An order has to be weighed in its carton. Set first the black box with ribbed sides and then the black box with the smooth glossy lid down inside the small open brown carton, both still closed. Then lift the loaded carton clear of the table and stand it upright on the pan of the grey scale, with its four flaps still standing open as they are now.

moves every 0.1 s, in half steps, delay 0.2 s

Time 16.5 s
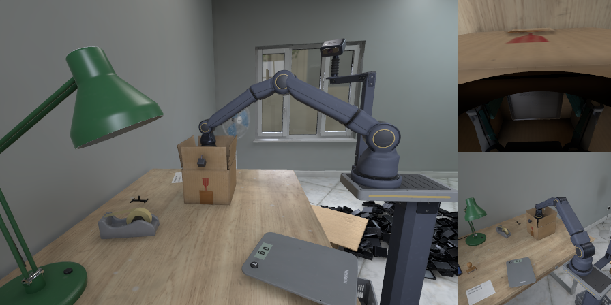C512 R482583463500600500401500515089e546491446

R500412500500500500460
R500388500500502500460
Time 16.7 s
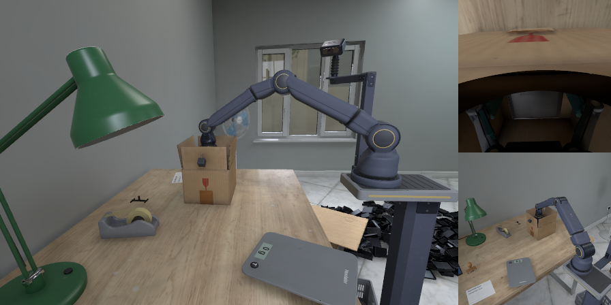C512 R482579463500600500401500515089e547488446

R500388500500506500500
R500400500499514499500
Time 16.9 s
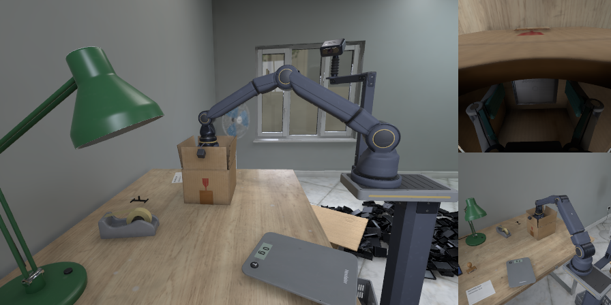C512 R482568463500600500401500515089e550483445

R500418500499538499460
R500434500500560500460
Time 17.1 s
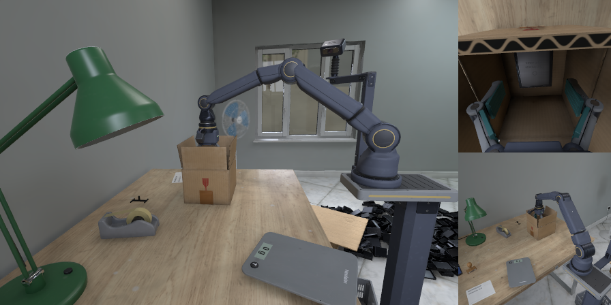C512 R482556463500600500402500518084e552480444

R500444497500572500467
R499446496500576500500
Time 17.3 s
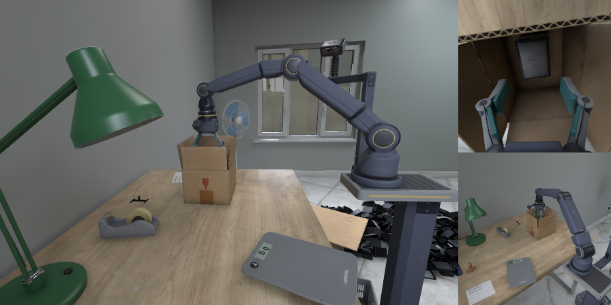C512 R482548463500600500406500535067e553479442

R497448489501576501500
R496454479501576501500
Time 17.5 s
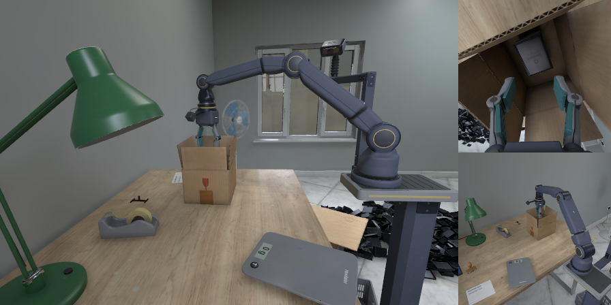C512 R482542463500600500420500560049e553478441

R495466466504576502500
R493476455504574502500
